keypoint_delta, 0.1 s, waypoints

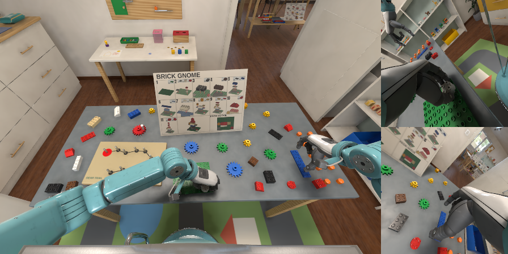R 400 487 252, 0 100 0, 15 0 99, 51, tips 15 1 124, 16 90 124, 6 43 75. L 57 607 184, 1 100 1, -100 1 -3, 28, tips 15 -25 124, 25 -67 125, 6 -68 125. Base. Head 0 52. Camera 633, 0 78 62, 100 0 0

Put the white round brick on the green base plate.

R501509496503500521497500479t500515482i500485483m500500500 L500489500491500500509500500t500505500i499494500m500494500 B500500500 E498501
